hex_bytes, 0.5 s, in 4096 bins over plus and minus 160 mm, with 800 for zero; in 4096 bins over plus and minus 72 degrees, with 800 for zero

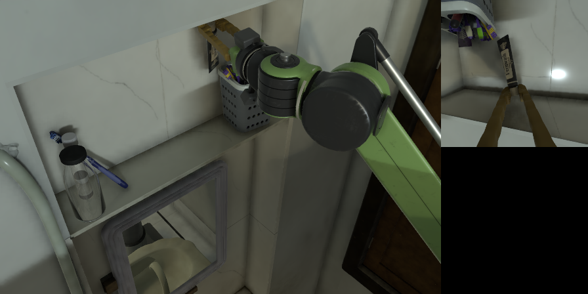R -18 313 758, -44 0 90, -88 19 -43, 15. Camera 2328, 0 63 77, 100 0 0

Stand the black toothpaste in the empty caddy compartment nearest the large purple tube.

81459B85788A83185CEBC
